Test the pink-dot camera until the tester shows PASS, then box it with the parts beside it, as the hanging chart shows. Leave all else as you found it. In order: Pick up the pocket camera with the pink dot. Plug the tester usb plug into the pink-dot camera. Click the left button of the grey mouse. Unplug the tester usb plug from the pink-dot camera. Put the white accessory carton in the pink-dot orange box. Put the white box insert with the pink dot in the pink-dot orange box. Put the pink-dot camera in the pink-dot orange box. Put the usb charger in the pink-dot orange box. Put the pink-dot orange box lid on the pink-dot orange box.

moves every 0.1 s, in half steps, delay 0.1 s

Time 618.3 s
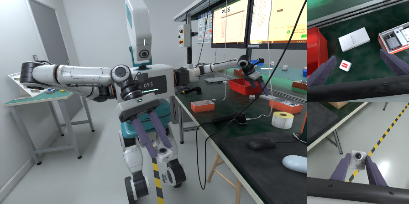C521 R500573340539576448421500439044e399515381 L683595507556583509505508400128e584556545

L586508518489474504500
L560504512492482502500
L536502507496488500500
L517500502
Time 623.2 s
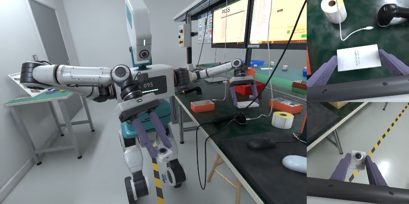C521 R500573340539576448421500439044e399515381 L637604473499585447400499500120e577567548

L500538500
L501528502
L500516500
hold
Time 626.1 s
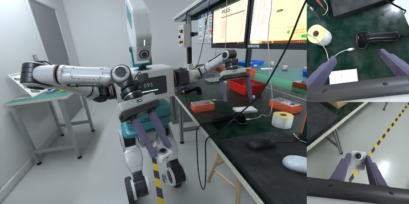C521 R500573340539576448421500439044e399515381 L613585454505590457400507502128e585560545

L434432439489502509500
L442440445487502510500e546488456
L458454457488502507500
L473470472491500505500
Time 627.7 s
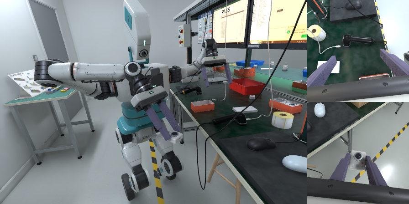C521 R513573364547576455431500428044e406515388 L591566474507585447401500487128e584555564

B444497558
R500500500 B450497552
B460498542
B473499529
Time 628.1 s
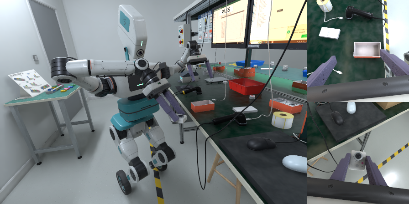C521 R522573394554576463444500417044e413515400 L580566516516585449404500470128e557555604

R499502498 L501502497 B488500514
R498502497 L502502495
R500502496
hold
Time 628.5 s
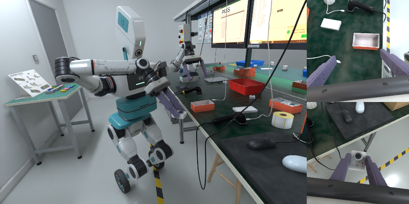C521 R523573400555576466447500415044e414515403 L577566524518585450406500467128e547555615

hold
hold
hold
L511508487502492503460
L524518473504482507500
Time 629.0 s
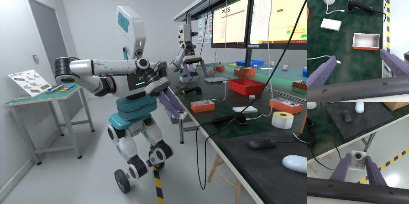C521 R523573400555576466447500415044e414515403 L578566523518585450406500466128e548555614

L540528457507472508500
L554536445508462509500
L564540434509456511500
L567542428508450509500
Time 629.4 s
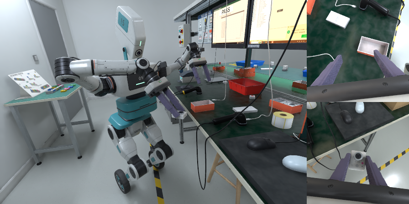C521 R523573400555576465447500415044e414515403 L587573513522589460417496444088e559549607

L570542424508448507500
L571538426508446507500
L571540426507446505500e565516383
L571542426505446502500e550512389
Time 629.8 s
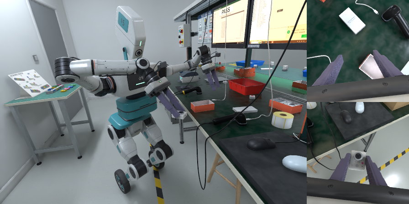C521 R523573400555576465447500415044e414515403 L602582497528593476445495416088e578550584

L570546429504448500500e537510394
L565548432503450498500e525516394
L556542441503456496500e516516406
L547536453502464495500e508508429
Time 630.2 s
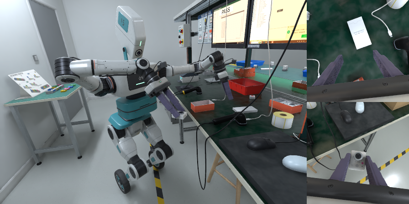C521 R523573400555576465447500415044e414515403 L617593481533594492481499402088e587553560

L533526468502476495500e503504452
L521514479500486496500e501504469
L511504491e500502488
Le500500500
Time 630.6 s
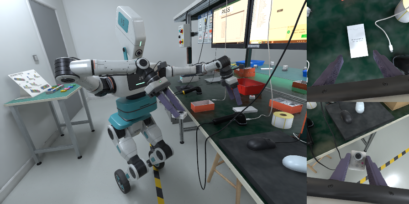C521 R523573400555576466447500415044e414515403 L623598475536593499497500400088e588555547

hold
L500500500500500500500
hold
L500504500
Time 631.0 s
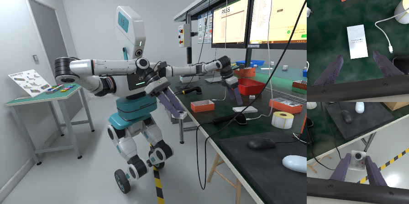C521 R523573400555576466447500415044e414515403 L623598475536593499497500400088e588555547

L504516500
L508534498
L508552498
L508560498
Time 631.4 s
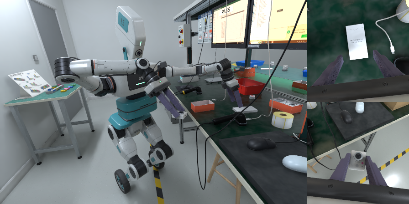C521 R523573400555576466447500415044e414515403 L624603474536593499497500400088e588556547

L504548500
L503532501
L500514500
hold
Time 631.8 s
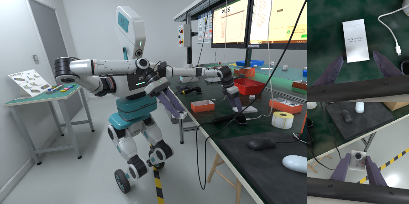C521 R523573400555576466447500415044e414515403 L625612474536593499497500400088e588560548

L500500500
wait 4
L501500497
hold
hold
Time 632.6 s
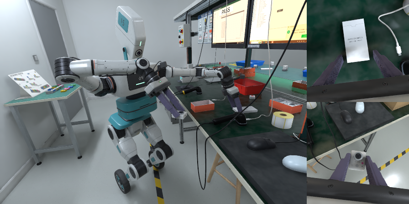C521 R523573400555576466447500415044e414515403 L625612474536593499497500400088e587560548

hold
L500500500500500500470
hold
hold
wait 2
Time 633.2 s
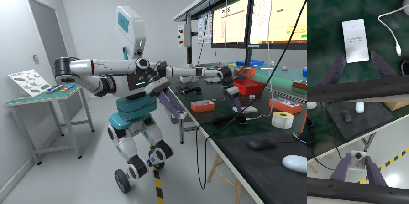C521 R523573400555576466447500415044e414515403 L625612474536593499497500400064e587560548

hold
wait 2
L500478500
L498452501
L494428501499500503500
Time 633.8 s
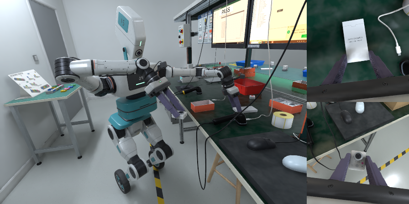C521 R524573400555576466447500415044e414515403 L625611474536593499497500400063e588560548

L483418503498498505500
L446426510496496514500
L409440517495494524500e502468515
Re500500500 L385458521494492526500e499458531
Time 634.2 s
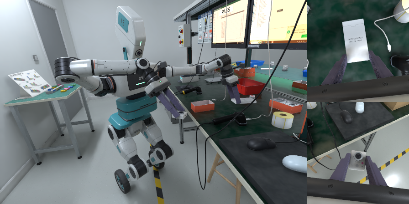C521 R523573400555576466447500415044e414515403 L619595475531595498498498400063e588555547

L374472520493490529500e498466533
L370482525496490530500e496474534
L371486528500490528500e497478523
L384488531506492522500e497478515
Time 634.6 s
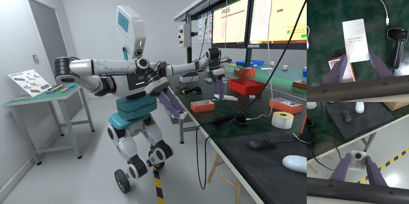C521 R523573400555576466447500415044e414515403 L593587480513599494506494400063e588547554

L403490531508494518500e497476506
L430494523507494512500e499490503
L458496515505496509500
L479498507
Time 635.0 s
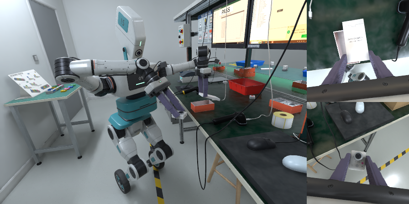C521 R523573400555576466447500415044e414515403 L572585486501600498512498401063e587544556

hold
hold
hold
L491508509
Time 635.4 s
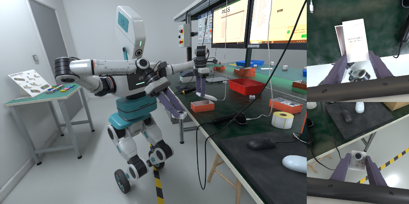C521 R523573400555576466447500415044e414515403 L570584487498600500512500401063e587543556

L482518521
L478528531500498500500
L478538531
L488546520
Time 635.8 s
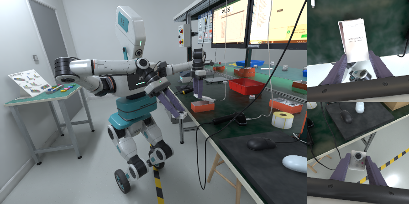C521 R523573400555576466447500415044e414515403 L566589492499600499513500401063e587545560

L499546507
L505540502
L505534502
L505526502
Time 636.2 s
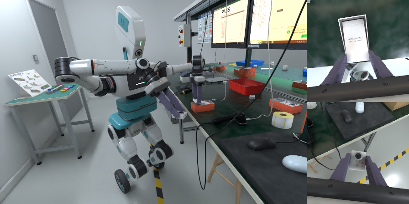C521 R523573400555576466447500415044e414515403 L566599494498600500513500401063e586549564

L504516500
L503508501
hold
hold
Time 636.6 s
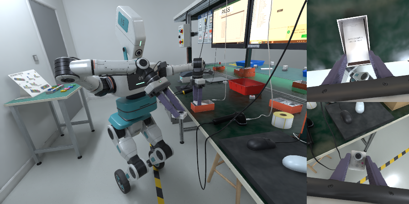C521 R523573400555576466447500415044e414515403 L566602494499600500513500401063e586550565

hold
L500500500500500500511
hold
hold
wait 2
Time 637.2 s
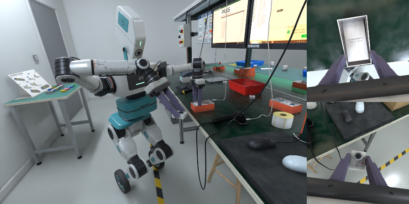C521 R523573400555576466447500415044e414515403 L566602494499600500513500401074e586550565

hold
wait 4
L500494500
L500482500
L499470498
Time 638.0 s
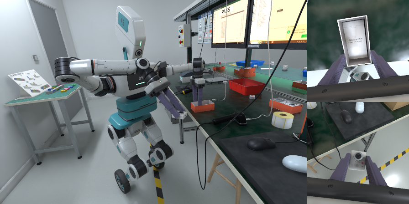C521 R523573400555576466447500415044e414515403 L566601494499600500513500401074e586550565

L500464500
L500468500
L502480499
L500490500
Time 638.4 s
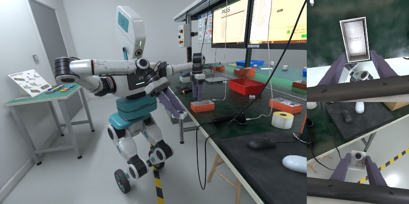C521 R523573400555576466447500415044e414515403 L566594494499600500513500401074e586548564

hold
hold
hold
L482492496503508501500
L460482490505516502500
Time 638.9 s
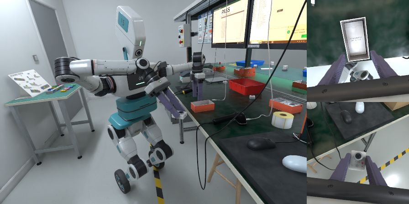C521 R523573400555576466447500415044e414515403 L566593494499600500513500401074e586547563

L433470483508526502500e508472441
L415462479509534504500e502450421
L399460476510540506500e492430413
L390464475511544508500e485436400
